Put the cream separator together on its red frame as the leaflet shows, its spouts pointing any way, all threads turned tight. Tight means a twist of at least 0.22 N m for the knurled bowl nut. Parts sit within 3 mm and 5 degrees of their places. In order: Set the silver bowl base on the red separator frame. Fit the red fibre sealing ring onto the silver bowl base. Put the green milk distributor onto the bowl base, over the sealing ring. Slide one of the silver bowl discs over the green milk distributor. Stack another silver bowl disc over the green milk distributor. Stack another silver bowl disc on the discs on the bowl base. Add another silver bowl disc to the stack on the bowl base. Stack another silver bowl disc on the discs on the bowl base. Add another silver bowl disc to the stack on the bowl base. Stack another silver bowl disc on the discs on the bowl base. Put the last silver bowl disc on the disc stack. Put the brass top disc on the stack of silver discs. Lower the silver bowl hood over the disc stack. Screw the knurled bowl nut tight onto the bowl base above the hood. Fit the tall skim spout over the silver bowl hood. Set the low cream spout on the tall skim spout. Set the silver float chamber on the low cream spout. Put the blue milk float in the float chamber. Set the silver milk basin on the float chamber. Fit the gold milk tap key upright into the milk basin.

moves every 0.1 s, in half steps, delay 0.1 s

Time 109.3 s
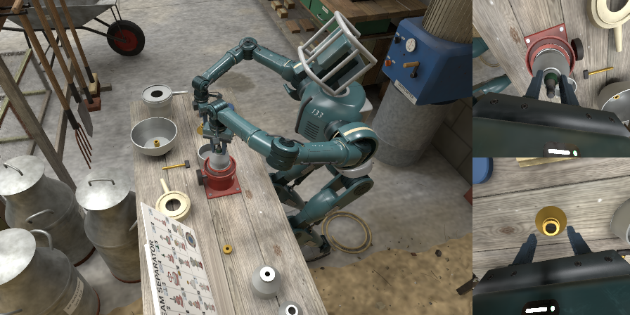C547 R461767561500600500534500406060e516696609 L483737477500600500404500528033e533679422

hold
L500500500500500500500
Le501492502
hold
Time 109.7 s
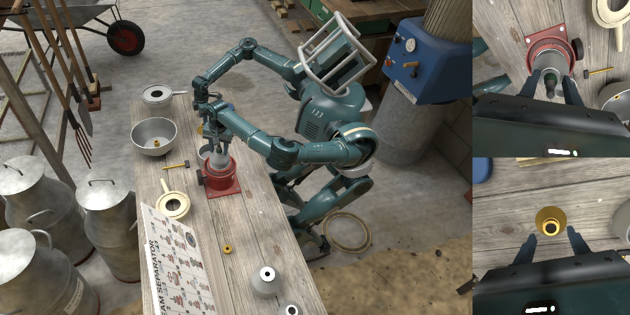C547 R461767561500600500534500406060e516696609 L483737477500600500404500528046e534679422

hold
hold
L500480500
L502458496500500500514
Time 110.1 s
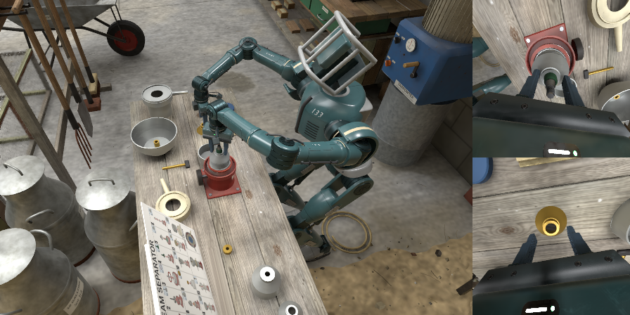C547 R461767561500600500534500406060e516696609 L483737477500600500404500528046e534679422

L504442482500496500500
L509444461499490498500
L514462435498476497500
L521486410496464498500
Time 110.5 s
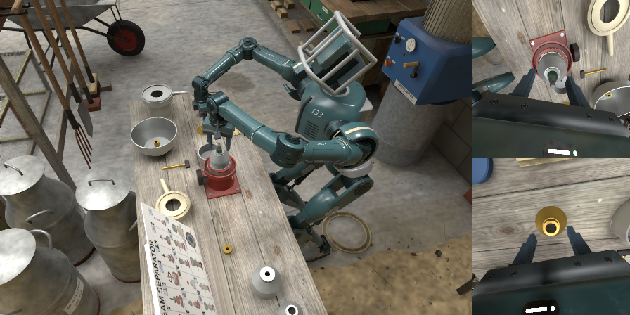C547 R461767561500600500534500406060e516696609 L485725469501600499402501519060e538673417

L524498388495456496500
L526500377496454495500e553494426
L528500373496454495500
L529500374495454496500
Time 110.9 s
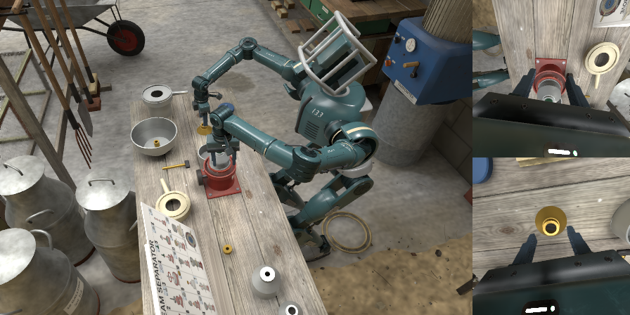C547 R461767561500600500534500406060e516696609 L489725447504600497401504490060e546673405

L529500374494454495500
L529502374494454495500
L532506375495454496500
L537512375495452496500e558512454
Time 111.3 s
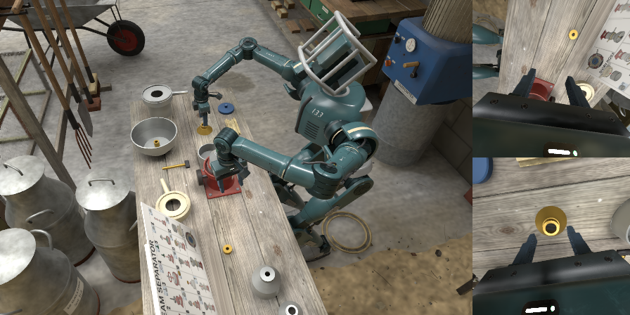C547 R461767561500600500534500406060e516696609 L497725417509600496412506453060e561676389

L542520379494452495500e559514459
L549528384495454494500e556520461
L555538390496456495500
L559546394495456496500
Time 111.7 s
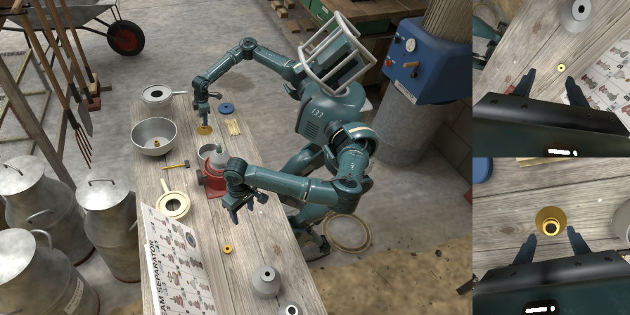C547 R461767561500600500534500406060e516696609 L506730394514599496431507428060e571678382

L564552401495458496500
L566554404495458496500
L566556404495458496500
L564556405495458496500
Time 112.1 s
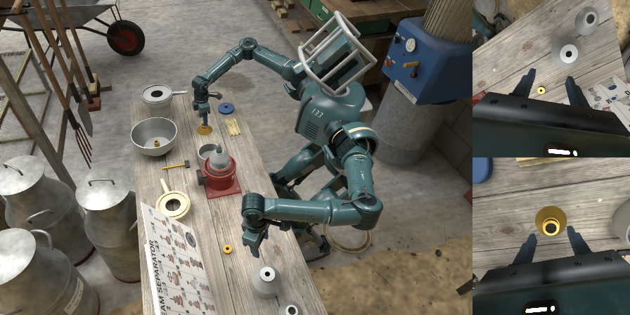C547 R461767561500600500534500406060e516696609 L520741373517598498457505410060e584686375

L564556405495458496500e548528487
L564556405495458496500e541520492
L564554408495460496500e532522493
L560552413496462495500
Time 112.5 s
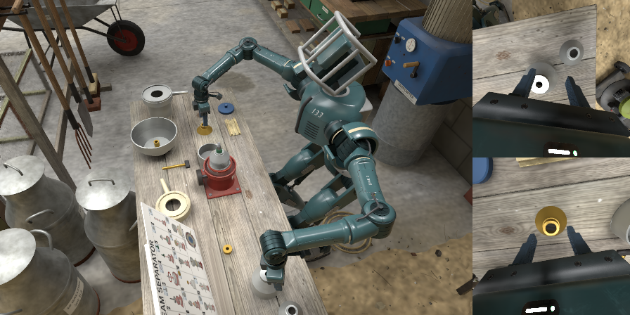C547 R461767561500600500534500406060e516696609 L536755350521598501492502400060e597694372

L549550429496468498500
L536546448496476498500
L519544471
L506538488499496498500
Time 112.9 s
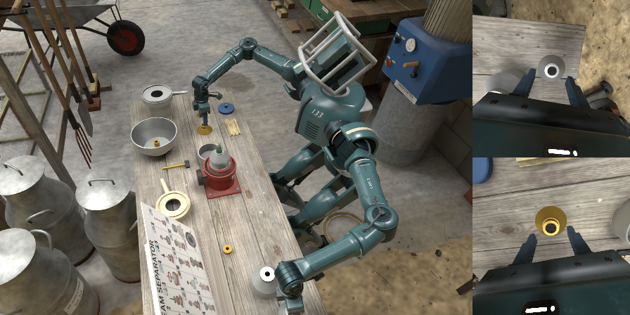C547 R461767561500600500534500406060e516696610 L545765339522597503510500400060e598698371

L500524497
hold
hold
hold
hold
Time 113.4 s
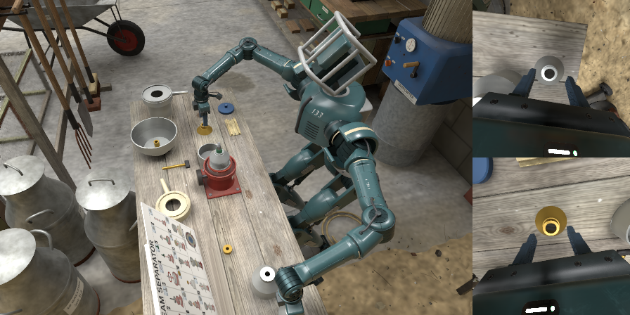C547 R461767561500600500534500406060e516696609 L545768338523597502510500401060e597698371

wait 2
L501514502
L501528502501500502491
L501536502
L500536503
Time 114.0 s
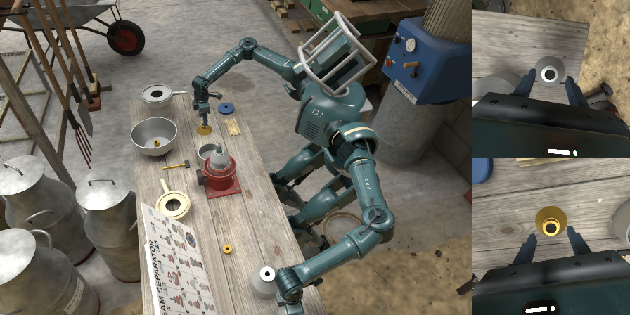C547 R461767561500600500534500406060e516696609 L545772338522597503510501401051e597699371

L498530501
L500520500
L500510500
hold
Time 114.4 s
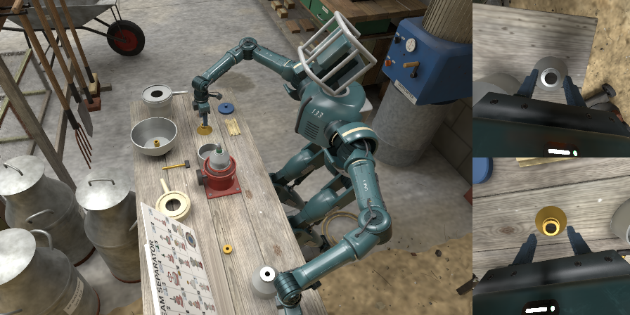C547 R461767561500600500534500406060e516696609 L545777339522597503510501401051e596700371

hold
L500500500500502500473
hold
hold
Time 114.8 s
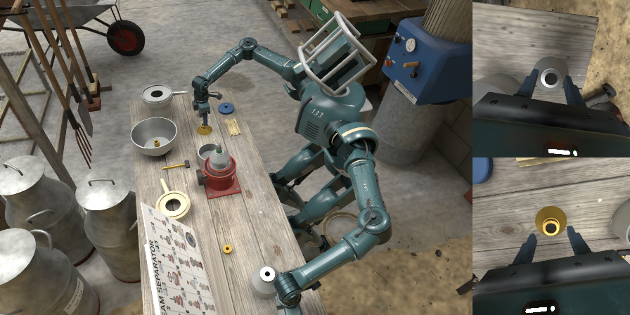C547 R461767561500600500534500406060e516696609 L545778339522597503509501400046e596700371

hold
hold
hold
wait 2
L500478500
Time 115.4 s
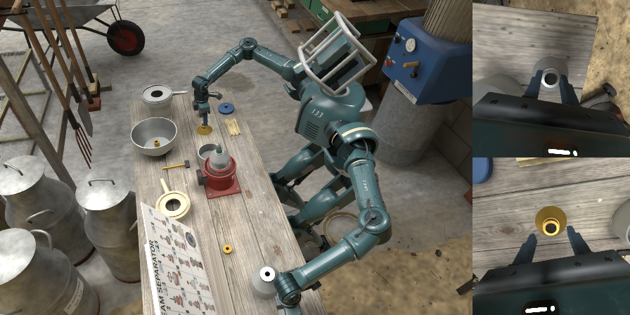C547 R461767561500600500534500406060e516696609 L545778339522597503509501400034e596700371

L500452500
L500422500
L499400506
L486392525500498500500
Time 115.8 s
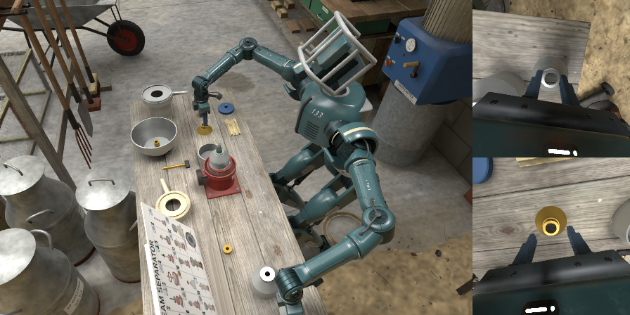C547 R461767561500600500534500406060e516696609 L545765339522598503509501400034e599698371

L470398550
L453424577499498498500
L440450597499496498500
L434464606502496499500
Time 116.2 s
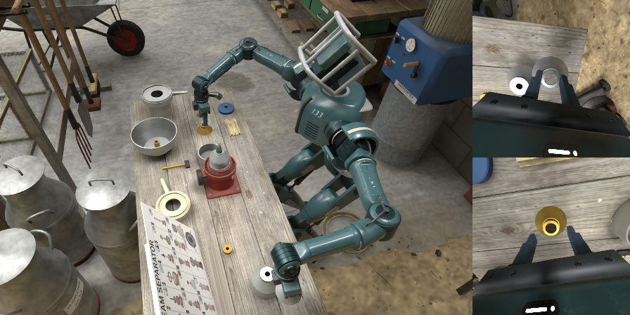C547 R461767561500600500534500406060e516696609 L539747349522598502511500401034e598695371

L432468607503496500500
L432468607e442468516
L435470608500496500500e438464521
L436468609500496500500
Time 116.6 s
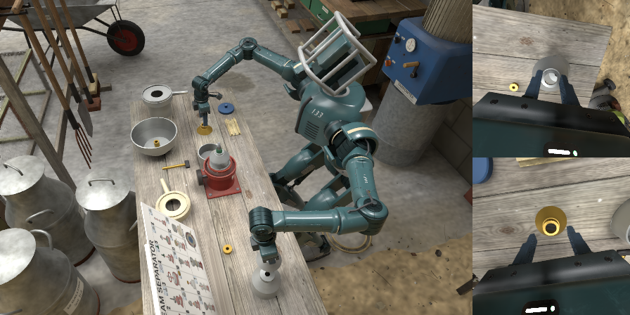C547 R461767561500600500534500406060e516696609 L522739374522598503514500401034e584687375

L439468610501496502500
L446468612503496500500
L451468616502496499500
L459468620500496500500e439466542
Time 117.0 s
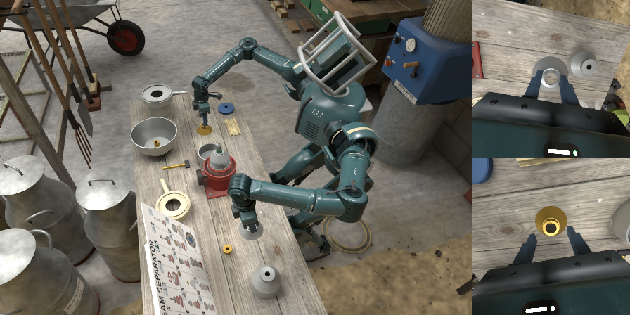C547 R461767561500600500534501406060e516696609 L510732398522597504517500401034e569681382

L466470622
L473468622501496502500
L479470623
L481470623500496500500
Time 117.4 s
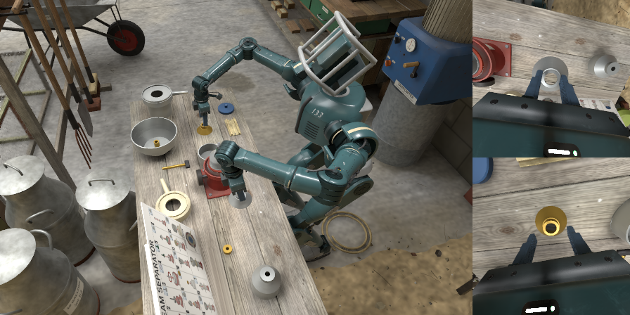C547 R461767561500600500534500406060e516696609 L502726424522598504520500402034e557675392

L481470626500496500500e449470565
L481468626502496499500e450470574
L481470623e453474577
L483472615501496502500
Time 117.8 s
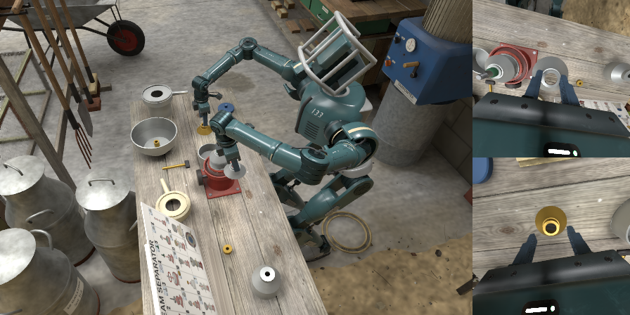C547 R461767561500600500534500406060e516696609 L499720448522597504522499402034e549670403

L485476601
L489482576500498500500
L491488549
L497494522
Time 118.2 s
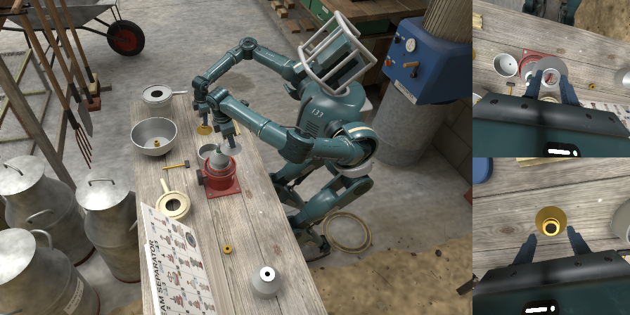C547 R461767561500600500534500406060e516696609 L495715469522598505524499403034e541667418

hold
hold
hold
L500500500
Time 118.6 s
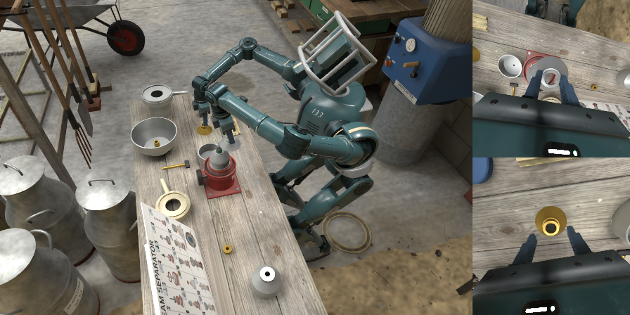C547 R461767561500600500534500406060e516696609 L495714472522598505524500403034e540666421

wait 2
L485502506
L468504514
L454512522
L448524524
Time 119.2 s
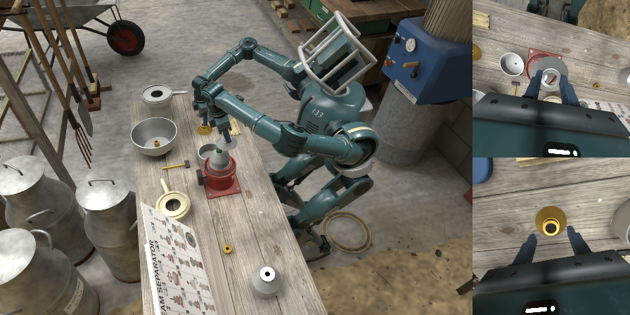C547 R461767561500600500534500406060e516696609 L490714474522597505524500403034e538667424

L460542517
L482558509
L494558502
L497552500
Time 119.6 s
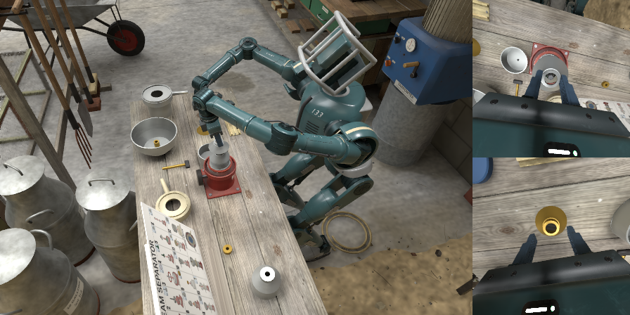C547 R461767561500600500534500406060e516696609 L484724477522597505524499403034e533673431

L500542500
L500532500
L500526500
L500520500
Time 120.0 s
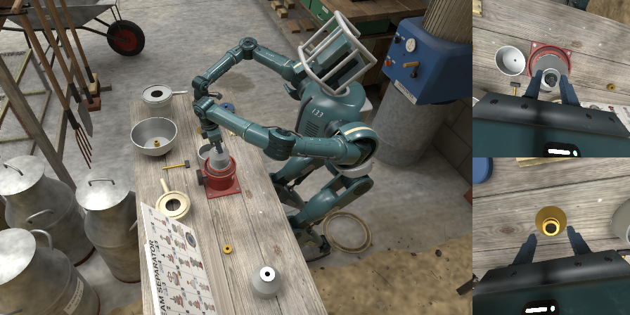C547 R461767561500600500534500406060e516696609 L484733477522597505524499403035e531678429

L499512498
hold
hold
hold
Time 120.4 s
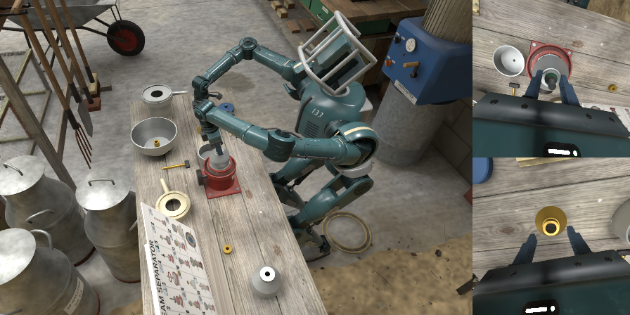C547 R461767561500600500534500406060e516696609 L484735477522598505524499403034e531678429

L500500500500500500513
hold
hold
hold
hold
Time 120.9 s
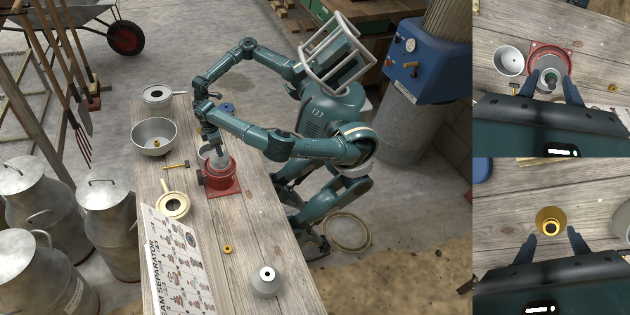C547 R461767561500600500534500406060e516696609 L484735477522598505524499403047e531678429

hold
R500514500 L500480500
R503526500499500498490 L500458500
R504534502 L504430492
R501534502 L509418478500498500526
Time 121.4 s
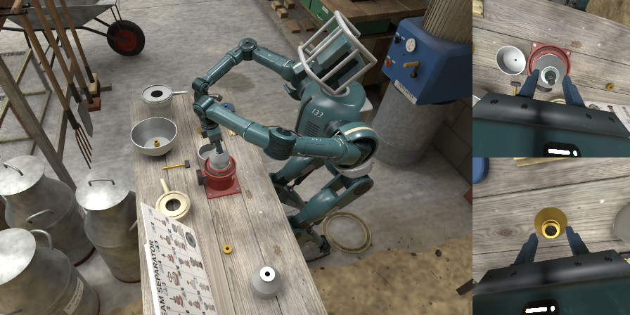C547 R461772561501600500534500406050e515698609 L484726477522598505524500403047e533675429

R500528500 L520440446500492503500e532462456
R500520500500500500473 L529478414498484504500
L536508394496480505500
R500502500 L538524387496482505500
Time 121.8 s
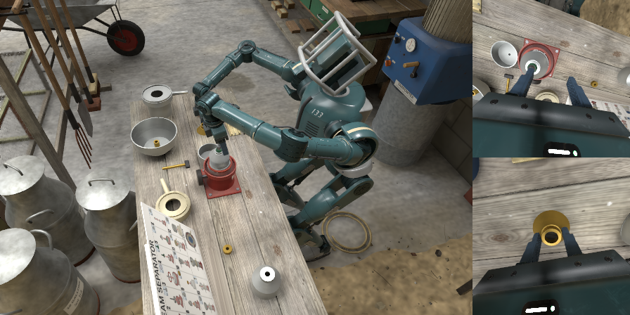C547 R461776561501600500534500406037e515699609 L488719463519598505532499405070e538669420

L538532387496482505500
L538532387496482505500
L538532387496482505500
L538532387496482505500e573516427
